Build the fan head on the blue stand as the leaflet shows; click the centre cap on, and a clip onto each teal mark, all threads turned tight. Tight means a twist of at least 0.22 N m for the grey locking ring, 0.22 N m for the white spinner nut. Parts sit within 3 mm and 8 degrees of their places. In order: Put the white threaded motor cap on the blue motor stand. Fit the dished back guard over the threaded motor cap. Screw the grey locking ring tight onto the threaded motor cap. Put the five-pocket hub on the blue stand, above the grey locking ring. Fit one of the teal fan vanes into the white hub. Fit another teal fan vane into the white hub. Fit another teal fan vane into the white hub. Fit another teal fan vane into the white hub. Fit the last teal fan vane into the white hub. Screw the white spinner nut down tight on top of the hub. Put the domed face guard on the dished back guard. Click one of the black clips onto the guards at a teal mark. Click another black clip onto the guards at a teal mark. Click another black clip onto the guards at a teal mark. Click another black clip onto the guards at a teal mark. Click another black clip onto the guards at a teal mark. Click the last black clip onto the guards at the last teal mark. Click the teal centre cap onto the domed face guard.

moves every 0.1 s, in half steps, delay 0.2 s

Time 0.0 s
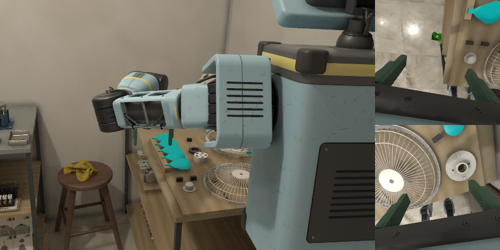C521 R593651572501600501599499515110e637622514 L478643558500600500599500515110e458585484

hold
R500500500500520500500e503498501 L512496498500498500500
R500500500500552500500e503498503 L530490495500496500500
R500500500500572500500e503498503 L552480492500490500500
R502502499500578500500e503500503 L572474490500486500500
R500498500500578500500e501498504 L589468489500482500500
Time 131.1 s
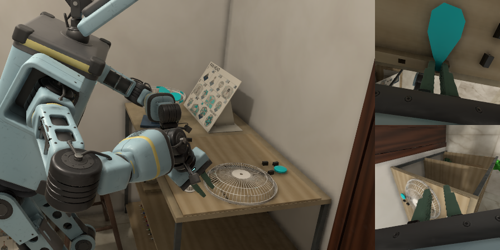C521 R523645493553579529433561457023e451595413 L490679590500600500528499404011e453629658

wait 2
L500498500
L500490500
L500478500
L500468500
L500460500e512480505
L499454503
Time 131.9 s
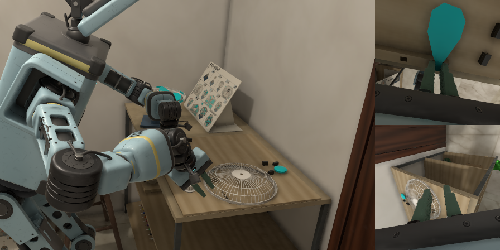C521 R524645493553579529433561457023e451595413 L490675590500600500529500404011e454627658

L497450511500494500500
L495452525500486500500e503466524
L490452554500476500500e489452550
L485450586501466502500e462454571
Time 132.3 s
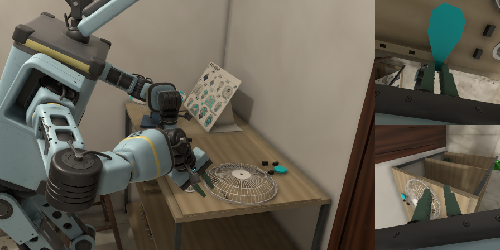C521 R524645493553579529433561457023e451595413 L489665593501600500533499406011e455621661

L481454607501456502500e439462578
L478458616500450500500e424460579
L477460619500446500500e415456575
L479460618500442500500e412452568
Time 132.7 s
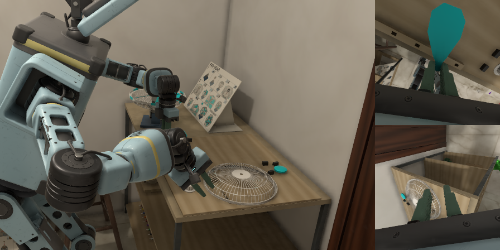C521 R524645493553579529433561457023e451595413 L486654614501600500561500421011e443612678

L479460618501438502500
L478460616501436502500
L479460618500434500500
L479462618500434500500
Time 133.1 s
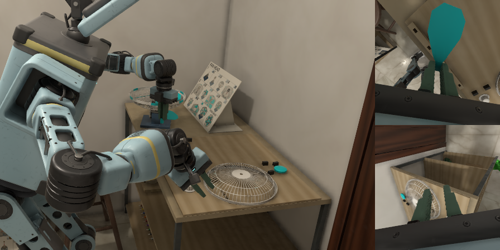C521 R524645493553579529433561457023e451595413 L480644643500600500593500462011e423601691

L479464620500434500500
L479470620502434499500
L478478622502436499500
L479484624500436500500
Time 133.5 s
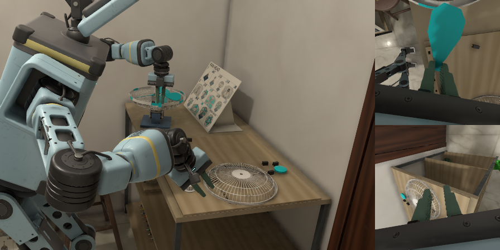C521 R524645493553579529433561457023e451595413 L475637670500600500599500512011e405589696

L479492624500438500500
L479498624500442500500
L479500624502446499500
L478500622503450501500
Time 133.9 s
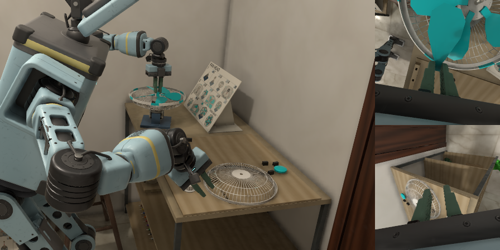C521 R524645493553579529433561457023e451595413 L471636694500600499586500550011e394582696

L481502611501460502500
L485506593500470500500
L490518562502480499500
L494530533502490499500
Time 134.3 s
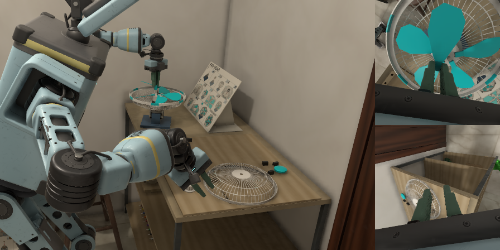C521 R524645493553579529433561457023e451595413 L466636718500600499566501575011e393581696

L498532513502496499500
L501528502
L501518497
hold
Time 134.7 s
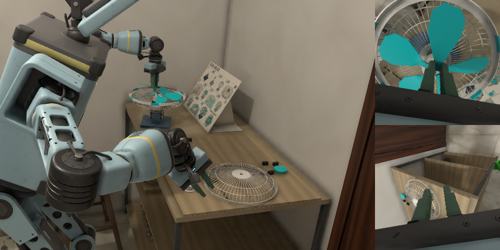C521 R524645493553579529433561457023e451595413 L465642723500600500562500578011e393582696

L500500500
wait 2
L499500498
L499502496501498502500
hold
L500504500
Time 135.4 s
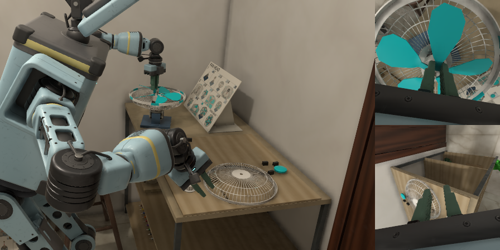C521 R524645493553579529433561457023e451595413 L465643722500600501562500579011e393582696

L500508500
L500512500
L500508500
hold
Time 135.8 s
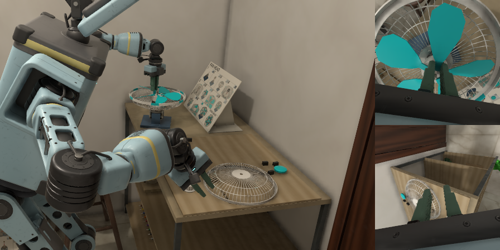C521 R524645493553579529433561457023e451595413 L465645722499600501561500579011e393582696

hold
L500508500500506500500
L501516502500510500500
L503518501500512500500
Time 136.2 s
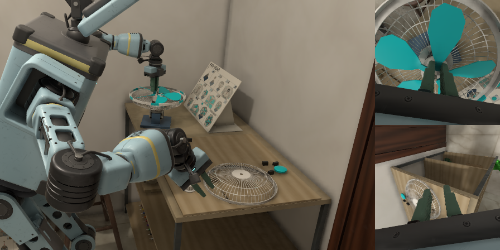C521 R524645493553579529433561457023e451595413 L465646722499600501564500577011e393582696

L503512501500512500500
L503506503500516500500
L503502503500520500500
L503502503500524500500
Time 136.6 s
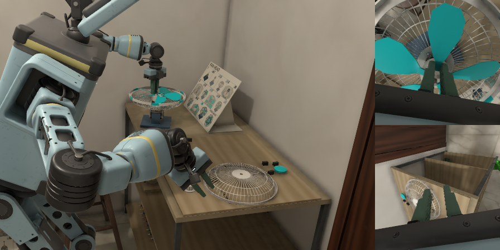C521 R524645493553579529433561457023e451595413 L466648723499600501571500571011e394583696

L503502503500522500500
L503502501500514500500
hold
hold
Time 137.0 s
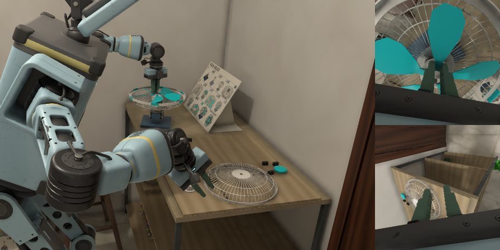C521 R524645493553579529433561457023e451595413 L466648723499600501580500560011e395584696

L501500502500504500500
L503500501500508500500
L503500501500506500500
L500502500500502500510
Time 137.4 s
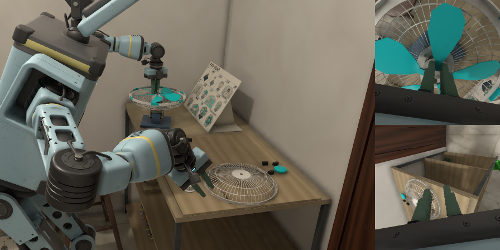C521 R524645493553579529433561457023e451595413 L467648723499600501582500557011e395584696

L500502500500500500507
hold
hold
hold
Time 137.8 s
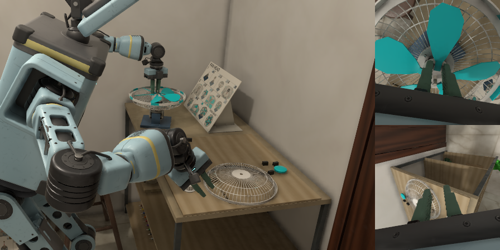C521 R524645493553579529433561457023e451595413 L467649723499600501583500556018e395584696

hold
L500478500
L501456496500502500528
L507452475500504500500
L513460450500508500500
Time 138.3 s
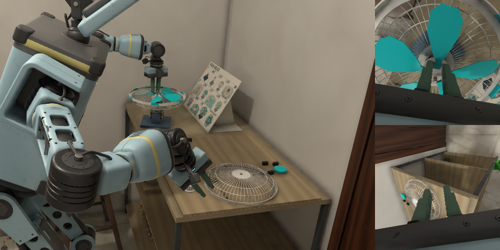C521 R524645493553579529433561457023e451595413 L467644723499600501583500556027e395583696

L523474419500512500500
L528488397500514500500
L530496383500516500500
L531498381500518500500
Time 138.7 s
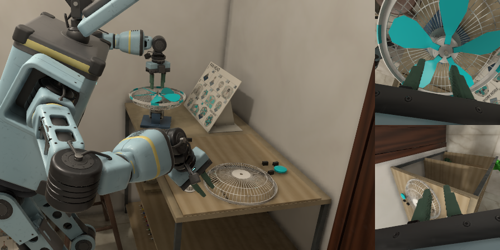C521 R524645493553579529433561457023e451595413 L471638707500600501587500549046e395583696

L533502380498522501500
L533504380498522501500e549532497
L533508380500522500500e561532493
L533510380500524500500
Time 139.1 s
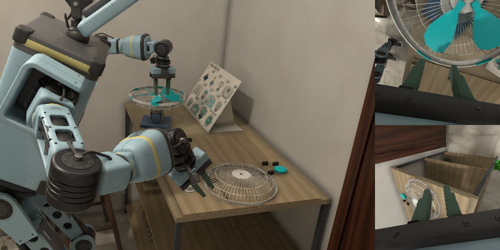C521 R524645493553579529433561457023e451595413 L479638680500600501594500535046e403589696

L531518381498524501500
L532520383498524501500
L532524383500526500500
L532526383500526500500
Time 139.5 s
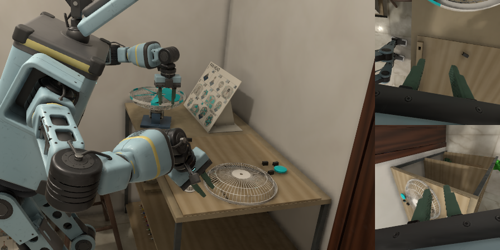C521 R524645493553579529433561457023e451595413 L486641654500600501598500517046e420599692

L532526383500526500500e587540451
L532526383498526501500e586530446
L532526383497524499500e586516441
L532526383499524498500e583514436
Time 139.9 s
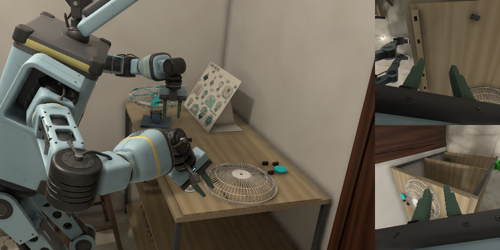C521 R524645493553579529433561457023e451595413 L493647628500600501600500497046e440608681

L532526383500524500500e581520424
L533524385500524500500
L530526383500524500500
L530526383499522498500
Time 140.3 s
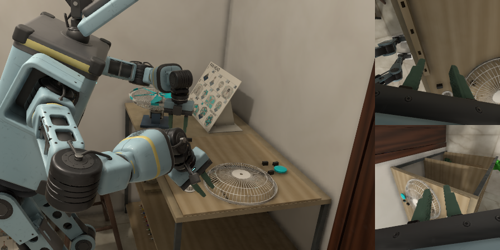C521 R524645493553579529433561457023e451595413 L501653599500600501597501477046e458612665

L532526383497520499500
L532526383498520501500e548506401
L533530385500518500500e543500398
L531534392499516498500
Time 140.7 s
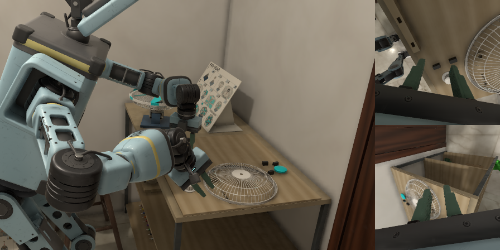C521 R524645493553580529433561457023e451595413 L508659574499600501592501462046e470615643

L523542415499514498500
L516548445499510498500
L509542474497506499500
L502530493
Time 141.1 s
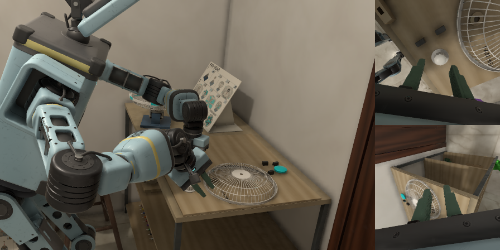C521 R524645493553579529433561457023e451595413 L512667558500600501589501454046e475617625

L500516500
hold
hold
hold
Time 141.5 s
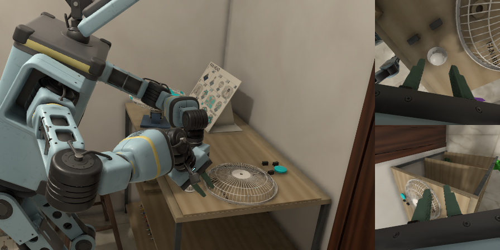C521 R524645493553579529433561457023e451595413 L513671557500600500588500453046e474619624

L501520502
L501538502
L498546501
L499540498
L500532500
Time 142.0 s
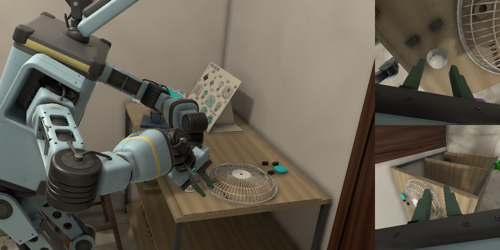C521 R524645493553579529433561457023e451595413 L513677557500600500588500453046e473622623

L500518500
hold
L500502500
L500500500500500500460
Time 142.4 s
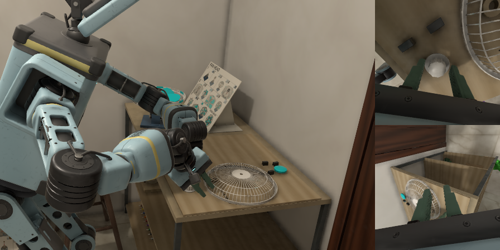C521 R524645493553579529433561457023e451595413 L512683557500600500588500453046e472624623

L500500500500500500460
L500500500500500500460
L500500500500500500469
hold
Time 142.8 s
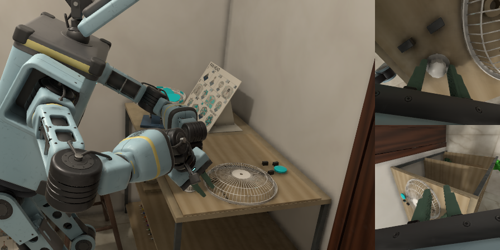C521 R524645493553579529433561457023e451595413 L513683557500600500588500453029e472624623

hold
L500476500e508484504
L499452503e511474509
L498436513500494500500e510474520
L490434528500488500500e505478534
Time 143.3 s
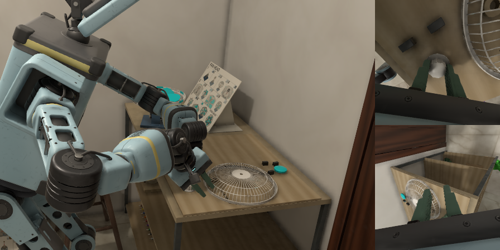C521 R524645493553579529433561457023e451595413 L513679557500600500588500453029e473621624

L483440558500482500500e496484560
L475448586501478502500e484488583
L471460606501474502500e470494598
L469466613501470502500e461492601
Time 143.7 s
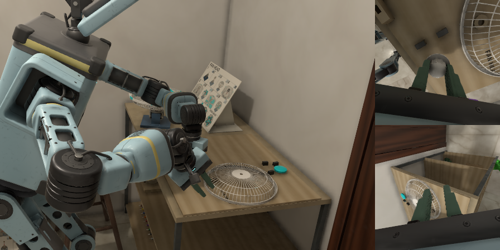C521 R524645493553579529433561457023e451595413 L510666566501600500593499463029e472617636

L465470616501468502500
L465470616501466502500
L465470616501464502500
L465472616500462500500
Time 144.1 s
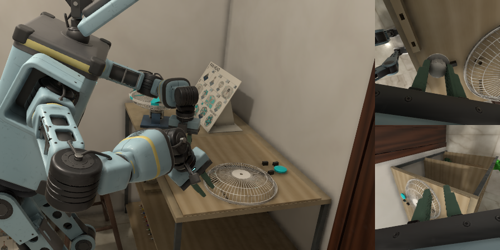C521 R524645493553579529433561457023e451595413 L502657594500600500599500488029e461616658

L465472616500460500500e427472586
L465470616501460502500
L465468616501460502500
L465470614501460502500
